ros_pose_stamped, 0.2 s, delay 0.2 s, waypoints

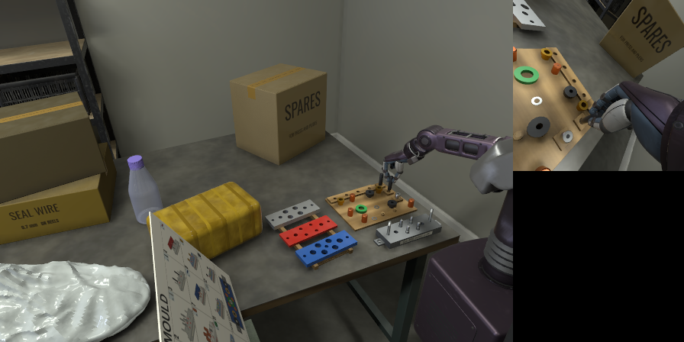R 654 -186 68, 0 0 -100, 88 48 0, 4, tips 13 30 104, 20 46 105, 6 48 105, -9 36 47, -18 34 43. Base. Camera -256 405 741, 84 -14 -52, -20 -98 -7
pose: {position: {x: 0.6536, y: -0.1858, z: 0.0684}, orientation: {x: -0.510, y: -0.860, z: 0.000, w: 0.001}}
gripper: {position: 0.0043}
thumb: {thumb_x: 0.0128, thumb_y: 0.0301, thumb_z: 0.1044}
index: {index_x: 0.0204, index_y: 0.0456, index_z: 0.1053}
middle: {middle_x: 0.0057, middle_y: 0.0485, middle_z: 0.1053}
ring: {ring_x: -0.0087, ring_y: 0.0355, ring_z: 0.0474}
little: {little_x: -0.0181, little_y: 0.0344, little_z: 0.0433}
base: {forward: 0.0000, left: 0.0000, turn_left: 0.000}

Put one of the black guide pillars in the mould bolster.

pose: {position: {x: 0.6357, y: -0.1818, z: 0.0866}, orientation: {x: -0.510, y: -0.860, z: 0.002, w: 0.001}}
gripper: {position: 0.0000}
thumb: {thumb_x: 0.0136, thumb_y: 0.0376, thumb_z: 0.1022}
index: {index_x: 0.0196, index_y: 0.0427, index_z: 0.1043}
middle: {middle_x: 0.0053, middle_y: 0.0451, middle_z: 0.1040}
ring: {ring_x: -0.0079, ring_y: 0.0348, ring_z: 0.0478}
little: {little_x: -0.0174, little_y: 0.0331, little_z: 0.0446}
base: {forward: 0.0000, left: -0.0001, turn_left: -0.001}
